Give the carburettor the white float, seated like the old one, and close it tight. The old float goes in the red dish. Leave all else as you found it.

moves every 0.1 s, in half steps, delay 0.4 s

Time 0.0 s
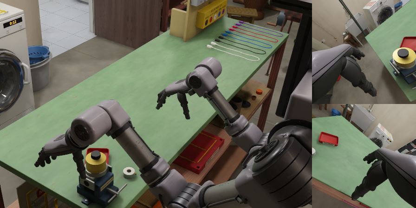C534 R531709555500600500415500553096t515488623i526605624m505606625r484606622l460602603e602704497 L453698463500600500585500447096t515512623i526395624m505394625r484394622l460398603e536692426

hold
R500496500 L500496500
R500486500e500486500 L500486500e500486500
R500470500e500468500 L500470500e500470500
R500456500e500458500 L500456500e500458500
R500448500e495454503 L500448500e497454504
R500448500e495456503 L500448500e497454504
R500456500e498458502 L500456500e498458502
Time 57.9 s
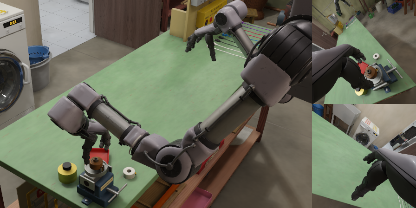C534 R558678612500600500422500562096t515488623i526605624m505606625r484606622l460602603e621673546 L470707489499600500449500414068t515495625i524412625m505412625r489460566l473462560e526663434

L502532500t500491500m500505500
L500532500t500496500i499505500m500505500
L500526500t500496500i500505500m500505500
L500518500t500499500i500501500m500501500
L500510500498500500500t501491499i500504500m500504499r500500499l500500499
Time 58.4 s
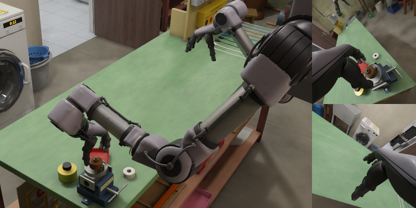C534 R558678612500600500422500562096t515488623i526605624m505606625r484606622l460602603e621673546 L470709489500600500449500414064t515493625i524414625m505414625r489460566l473462560e527663435

Lt500499500i500501500m500502500r500500501l500501500
Lt500496500i500503500m500503500r500500501
Lt500502500i500499500m500500501r500500501l500500501
Lt500499500i500502500m500501500
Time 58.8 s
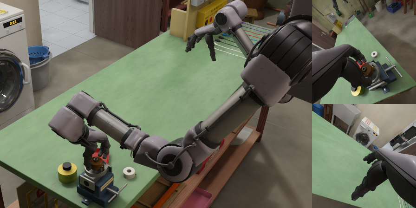C534 R558678612500600500422500562096t515488623i526605624m505606625r484606622l460602603e621673546 L470714489500600500449500414052t515487625i523420625m505420625r489460566l473462560e527664436

Lt500496500i500505500m500504500
Lm500505500
Lt500496500i500505500m500505500
Lt500496500i500505500m500505500
Lt500496500i500505500m500505500
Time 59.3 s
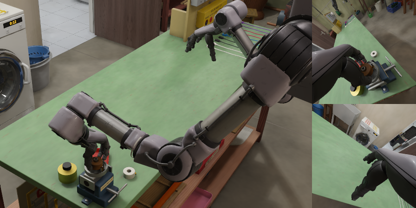C534 R558678612500600500422500562096t515488623i526605624m505606625r484606622l460602603e621673546 L470715489500600499449499414047t515484624i523422625m505422625r489460566l473463560e527664437

Lt500499500i500501500m500501500
Lt500495499i500501499m500501499r500500499l500500499
Lt501490498i500503499m500503499r500500497l500500497
Lt501488497i500505499m500505498
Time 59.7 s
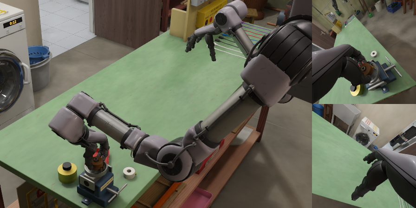C534 R558678612500600500422500562096t515488623i526605624m505606625r484606622l460602603e621673546 L470715489500600499449499414038t515480624i523427625m505427625r489460566l473462560e527664437

L500498500t501489498r500500497l500500497
L500488500i499507499m500507498r500500497l500500498
L500472500r500500497l500500498
L499450506500496500500r500500497l500500498
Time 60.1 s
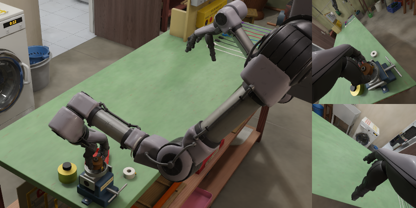C534 R558678612500600500422500562096t515488623i526605624m505606625r484606622l460602603e621673546 L470715489500600499449499414035t515478624i523428625m505428625r489460564l473462558e527664437

L499442516500492500500t501488498m500505499r500500497l500500498
L497466544500482498500
L494502570500470498500i500505499r500499498l500499498
L493528584500464500500
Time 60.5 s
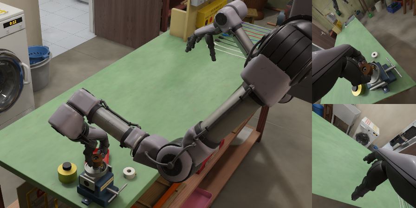C534 R558678612500600500422500562096t515488623i526605624m505606625r484606622l460602603e621673546 L470711489500600499450499414034t515479624i523429625m505429625r489460561l473462555e527664436

L492540586502462502500
L492546586502462502500r500499499l500499499
L492548586500462502500
L493554584500462502500
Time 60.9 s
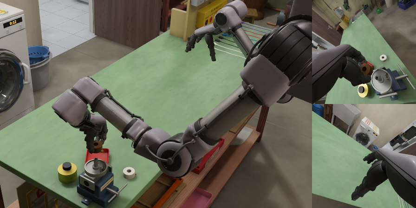C534 R558678612500600500422500563096t515488623i526605624m505606625r484606622l460602603e621673546 L469706497501600499461500408034t515479624i523429625m505429625r489460558l473462553e527664441

L495560574500464502500r500499499l500499499
L497576553500468502500
L498584530502474502500
L500574510502482502500
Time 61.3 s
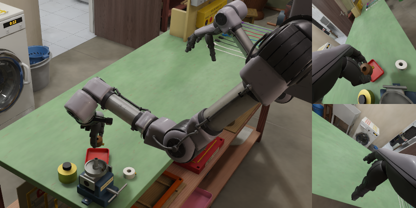C534 R558678612500600500422500563096t515488623i526605624m505606625r484606622l460602603e621673546 L467716518501600500491500400034t515478624i523429625m505429625r488458557l472461552e532665455

L498548502500488502500
L498526500
hold
hold
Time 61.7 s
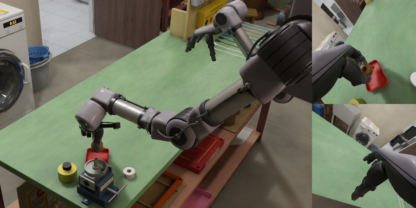C534 R558678612500600500422500562096t515488623i526605624m505606625r484606622l460602603e621673546 L466730527501600500511500401034t515478624i523429625m505429625r488457556l472460551e534662466

hold
L500512498
L500524498
L501530496
L501528496
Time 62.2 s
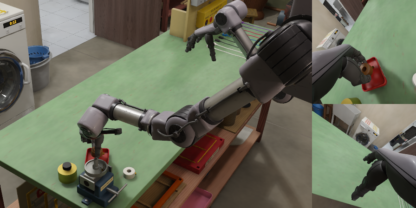C534 R558678612500600500422500562096t515488623i526605624m505606625r484606622l460602603e621673546 L465736528500600500516500401034t515478624i523429625m505429625r488457556l472460551e533662467

L501524496
L500516498
hold
hold
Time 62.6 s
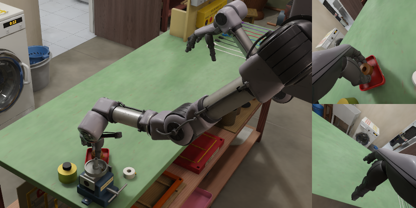C534 R558678612500600500422500562096t515488623i526605624m505606625r484606622l460602603e621673546 L466740527500600500516500401034t515478624i523429625m505429625r488457556l472460551e532660468

hold
Lt500494499i500503499m500503499
Lt500501500i500501500m500501500
Li500499500m500499500
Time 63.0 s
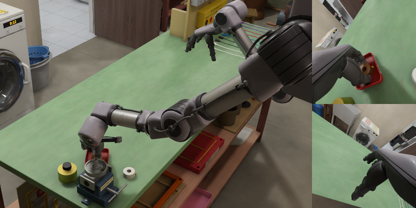C534 R558678612500600500422500562096t515488623i526605624m505606625r484606622l460602603e621672546 L466744527500600500516500401034t515478624i523429625m505429625r488457556l472460551e530659469

L500502500
Lt501500500i500498500m500498500
Lt500501500
Lt500504500i500496500m500496500
hold
Lt500502500r500501504l500501503
Lr500501505l500501504
Lr500501505l500501504
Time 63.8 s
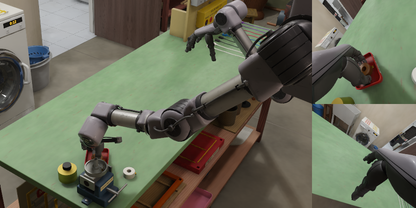C534 R558678612500600500422500562096t515488623i526605624m505606625r484606622l460602603e621673546 L466744527500600500516500401039t515480624i523427625m505427625r488457556l472460551e530658470

Lr500501505l500501505
L500490500r500501505
L500476500r500501504l500501503
L514466493500496500500l500501502
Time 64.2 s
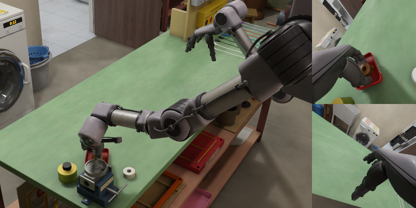C534 R558678612500600500422500562096t515488623i526605624m505606625r484606622l460602603e621673546 L466744527500600500516500401045t515484624i523424625m505423625r488458558l472461553e530658470

L537460481500490500500
L567468465500484500500
L583480454500478500500
L590488449500476500500
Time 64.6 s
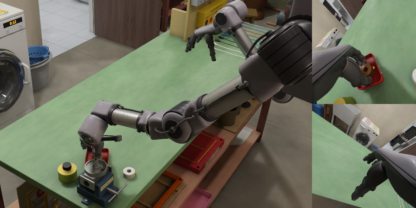C534 R558678612500600500422500562096t515488623i526605624m505606625r484606622l460602603e621673546 L465743527500600500517500401045t515483624i523423625m505423625r489460565l473462558e531660468

L590490449500476500500
L574492458500480500500
L553496470500486498500
L530498484500492498500
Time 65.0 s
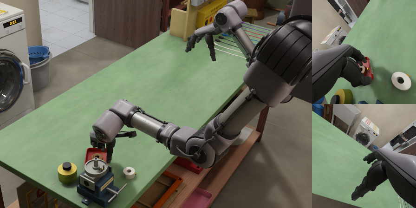C534 R558678612500600500422500562096t515488623i526605624m505606625r484606622l460602603e621672546 L477735521500600500527500404045t515483624i523423625m505423625r489460566l473463560e550672458

L511500494498496500500
L502500498
hold
hold
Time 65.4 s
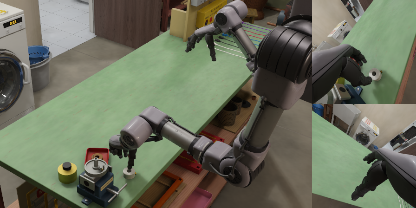C534 R558678612500600500422500562096t515488623i526605624m505606625r484606622l460602603e621672546 L492733513499600500540500408045t515483624i523423625m505423625r489460566l473463560e571678449

hold
hold
L500516502t500502500i500498500m500498500
L500534502
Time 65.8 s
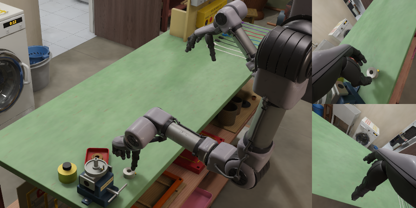C534 R558678612500600500422500562096t515488623i526605624m505606625r484606622l460602603e621672546 L495733511500600499543500410045t515483624i523423625m505423625r489460566l473463560e573678449

L500544502502500500500
L500544500
L500538498
L500526500
L500514500
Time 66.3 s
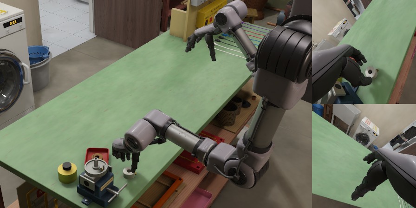C534 R558678612500600500422500562096t515488623i526605624m505606625r484606622l460602603e621673546 L495736512500600499542499409047t515485624i523422625m505422625r489460566l473463560e572678449

hold
hold
hold
Lt500496500i500503500m500504500
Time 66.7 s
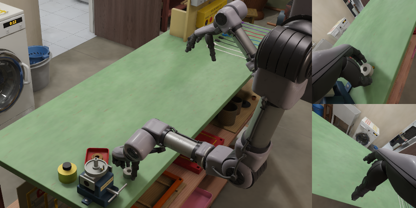C534 R558678612500600500422500562096t515488623i526605624m505606625r484606622l460602603e621673546 L495744512500600500542500409048t515485624i523422625m505421625r489460566l473463560e571678449

Lt500494500i500505500m500505500
Lm500505500
Lt500496500i500505500m500505500
Lt500496500i500505500m500505500
Lt500501500i500505500m500505500
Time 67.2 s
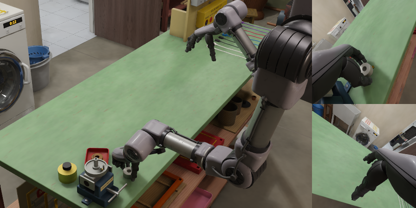C534 R558678612500600500422500562096t515488623i526605624m505606625r484606622l460602603e621673546 L495745512500600500542500409048t515485624i523422625m505421625r489460566l473463560e571678449

Lt500497500i500501500m500501500
Lt501491498i500502499m500502498r500500499l500500499
Lt501485497i500503499m500504498r500500497l500500497
Lt501486497i500505499m500506498
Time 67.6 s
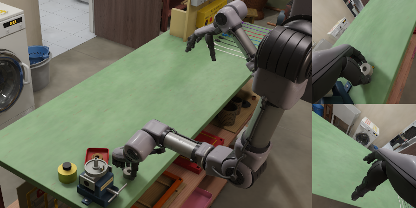C534 R558678612500600500422500562096t515488623i526605624m505606625r484606622l460602603e621673546 L495745512500600500542500409037t515480624i523427625m505428626r489460566l473463560e571678449

L500490500i499507499m500507498r500500497l500500497
L500474500r500500497l500500498
L500448500l500500498
L500422500r500500497l500500498
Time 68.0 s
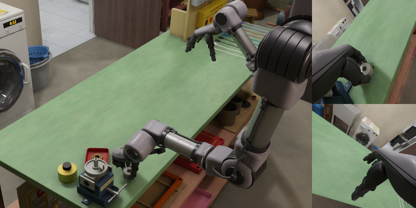C534 R558678612500600500422500562096t515488623i526605624m505606625r484606622l460602603e621673546 L495745512500600500542500409035t515478624i523428625m505428625r489460565l473463558e571678449

L493406496500506500500
L482406488500518498500m500507498r500499497l500499498
L472418478498528500500
L465438470498534500500
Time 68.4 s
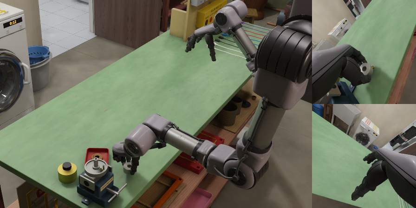C534 R558678612500600500422500562096t515488623i526605624m505606625r484606622l460602603e621673546 L495737511500600500542500409034t515478624i523429625m505429625r489460561l473463555e572678449

L463460470500538498500r500499498l500499498
L462468468500540498500
L462470468500540498500
L463472470500538498500
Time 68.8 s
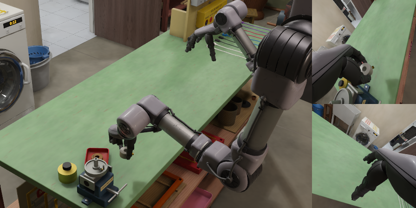C534 R558678612500600500422500562096t515488623i526605624m505606625r484606622l460602603e621673546 L491718508499600500529500404034t515478624i523429625m505429625r488459557l473462553e567678446

L461470469500538500500
L462470468500538500500
L464470468500538500500
L464472468500538500500
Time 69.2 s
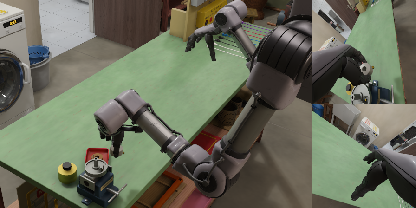C534 R558678612500600500422500562096t515488623i526605624m505606625r484606622l460602603e621673546 L484712501500600500500500400034t515478624i523429625m505429625r488458556l472461551e551675437

L465480472500536498500
L468492475500532498500
L477506481500524500500
L488520487500514500500
